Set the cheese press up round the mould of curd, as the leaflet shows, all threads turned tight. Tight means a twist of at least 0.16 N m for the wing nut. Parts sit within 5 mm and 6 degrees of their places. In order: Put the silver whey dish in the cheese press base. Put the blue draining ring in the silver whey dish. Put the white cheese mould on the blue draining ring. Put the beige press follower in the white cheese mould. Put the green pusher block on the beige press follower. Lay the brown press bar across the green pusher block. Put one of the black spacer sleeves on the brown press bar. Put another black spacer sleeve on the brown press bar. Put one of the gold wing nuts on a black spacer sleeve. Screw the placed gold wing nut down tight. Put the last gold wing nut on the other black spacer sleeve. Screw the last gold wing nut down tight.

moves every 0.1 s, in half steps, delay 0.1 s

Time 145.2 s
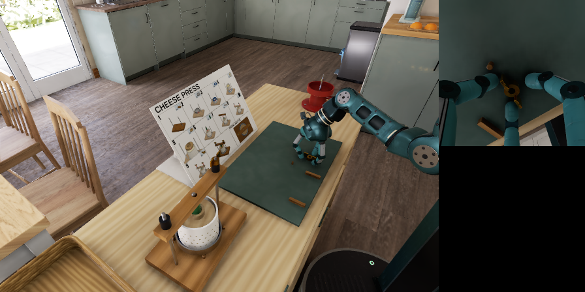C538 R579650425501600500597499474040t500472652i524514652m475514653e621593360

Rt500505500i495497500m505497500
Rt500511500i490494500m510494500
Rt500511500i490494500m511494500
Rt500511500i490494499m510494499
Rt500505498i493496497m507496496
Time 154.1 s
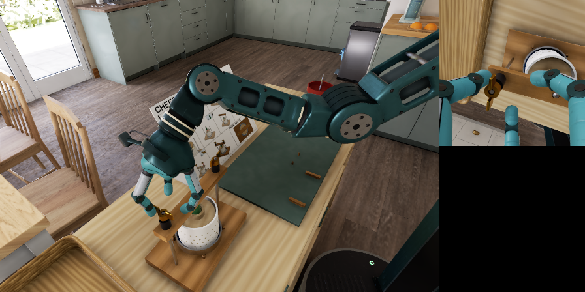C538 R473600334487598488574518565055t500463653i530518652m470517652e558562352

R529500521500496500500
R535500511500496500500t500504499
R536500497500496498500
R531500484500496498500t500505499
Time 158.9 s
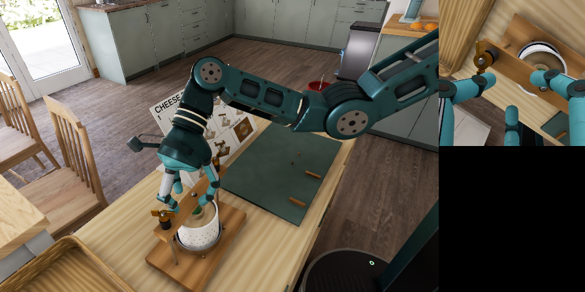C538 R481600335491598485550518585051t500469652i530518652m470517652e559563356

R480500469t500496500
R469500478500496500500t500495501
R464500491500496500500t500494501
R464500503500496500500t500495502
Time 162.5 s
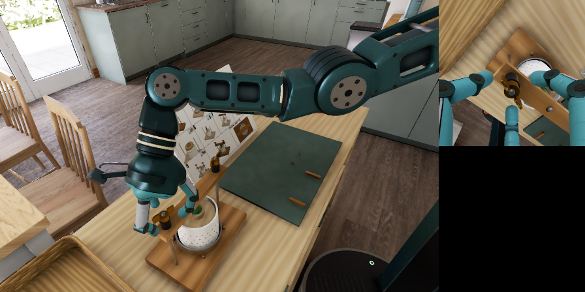C538 R472601327495600503534499594053t500465653i530517652m470517652e547543346

Rt500512500i490494501m510494501
Rt500511500i490494500m510494500
Rt500511500i490494500m511494500
Rt500504500i496498499m504498499
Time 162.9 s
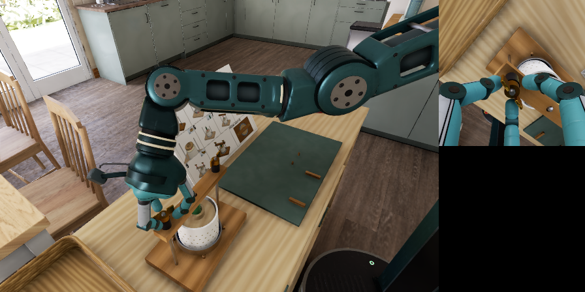C538 R472601327495600503534499594027t500479652i519511653m481511653e547543346

Rt500506498i492495497m508495497
Rt500511494i486492492m514492492
Rt500512494i485491492m514492492
R500500500t500512494i484491491m515491491
R500500500500508502500
R500500500500524502500t500512494i484490490
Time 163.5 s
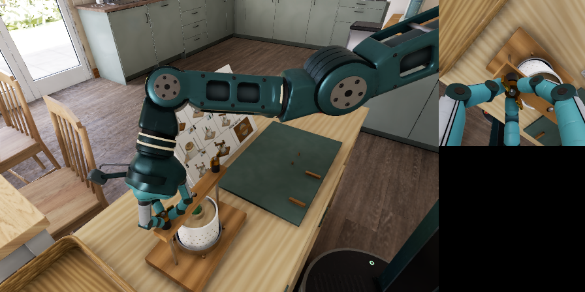C538 R472601327495600503534499594015t500484651i514508651m487507651e547543346

R500500500498536502500i483490490
R500500500498540502500
R500500500498540502500t500514493i481489488m516491490
R498500500498538500500t500516492i479488487m518490489
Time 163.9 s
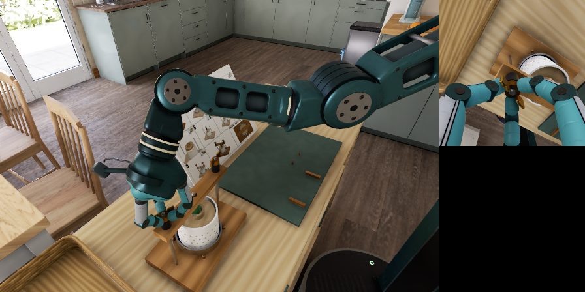C538 R472601327494600504551500586014t500484651i514508651m488507651e550550345

R498500500498538500500t500517491i477487485m519489488
R498498500498540502500
R498498502498540502500i477486485
R498498502498540502500i477486485
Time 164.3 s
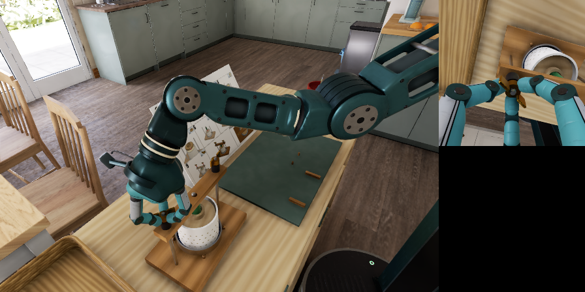C538 R472601326495600504572501569014t500485651i515508651m489507650e553554343

R498500502498536502500
R498498502498526502500
R498498502498516502500i477486485m517491489
R498500502500510500500i477485484
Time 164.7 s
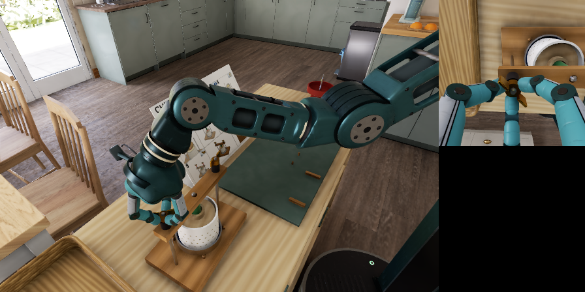C538 R472601326494600504588503547013t500485651i515509652m489506650e555556342

Ri477485484
R499498504i477485484m516491490
Ri477484484
Ri477484484m516492490
Ri477484484m516492490
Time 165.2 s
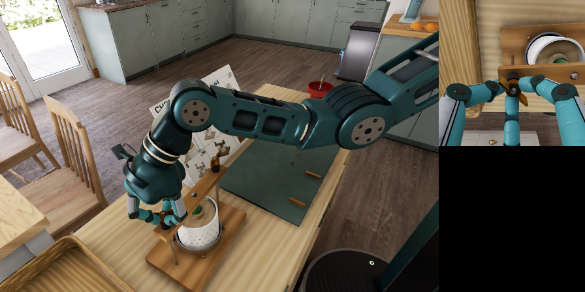C538 R472601326495600504590503543014t500485651i516509652m490506650e555557341

R499498504500494500500t500509496i487491493m508496495
R499498504502480500500t500501500i499500500m501500500
R499500504502472500500t500499500i501500500m499500500
R499500504502472500500t500499500i501501500m499501500
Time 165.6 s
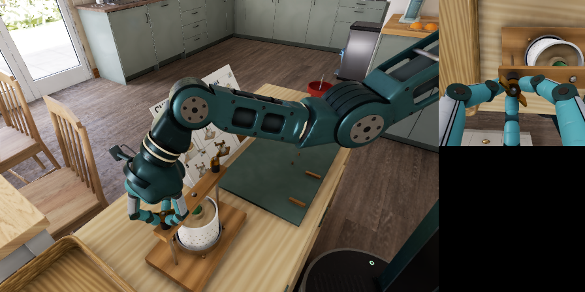C538 R472601326494600504586503552016t500484652i516509653m488507651e555556342

R499500504502480500500t500498499i502501499m499501499
Rt500497499m498501499
R500486502500496498500t500490500i507504500m491505500
R500462502t500482501i512507501m483510502
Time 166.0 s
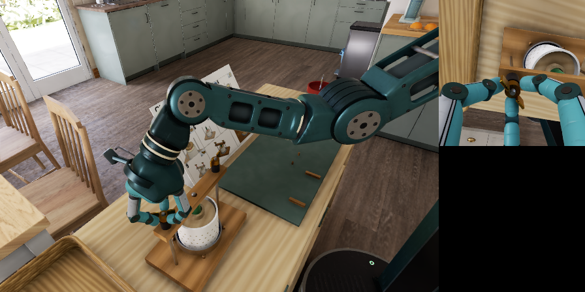C538 R472601327494600504580502561020t500481651i518510652m486508650e554555343

R511442502t500478501i515509501m481511502
R527434503t500482500i516509500m482510501
R544436506t500485500i516509500m484509501
R555442508t500485500i516509500m485509500
